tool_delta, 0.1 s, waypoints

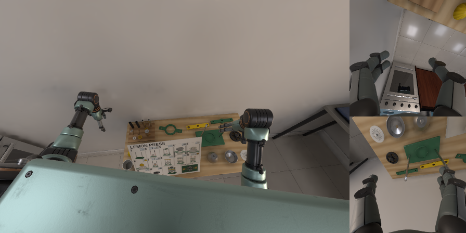R 328 579 277, 15 96 26, -98 12 13, 126, tips 0 -75 146, 12 74 147, -12 74 147. L -484 691 382, -17 98 -7, 36 0 -93, 84, tips 0 54 146, 12 -47 147, -12 -47 147. Base. Camera 892, 0 85 53, 100 0 0

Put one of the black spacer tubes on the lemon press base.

L522502506511491549476t500489500i500515500m500515500 B500500500
